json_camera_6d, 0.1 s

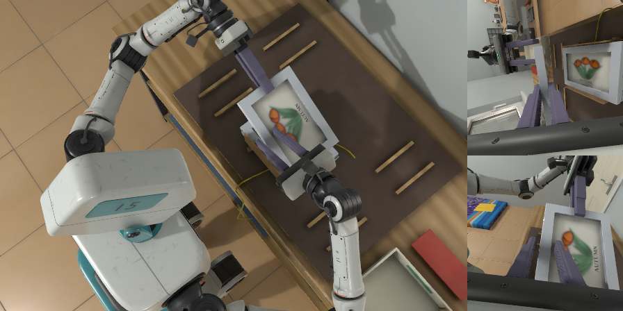R 85 -40 1171, -54 -54 64, 79 -60 15, 38. L 80 -164 1185, 57 80 17, -25 -3 97, 15. Base. Camera 2160, -5 -30 -95
{"right": {"position": [0.085, -0.040, 1.171], "rotation": [-0.307, -0.585, -0.751, 0.785, -0.601, 0.147], "gripper": 0.038}, "left": {"position": [0.080, -0.164, 1.185], "rotation": [-0.781, 0.598, -0.183, -0.250, -0.029, 0.968], "gripper": 0.015}, "base": [0.000, 0.000, 0.000]}

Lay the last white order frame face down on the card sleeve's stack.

{"right": {"position": [0.090, -0.038, 1.159], "rotation": [-0.307, -0.584, -0.751, 0.786, -0.601, 0.147], "gripper": 0.038}, "left": {"position": [0.080, -0.165, 1.184], "rotation": [-0.781, 0.598, -0.183, -0.243, -0.021, 0.970], "gripper": 0.000}, "base": [0.000, 0.000, 0.000]}
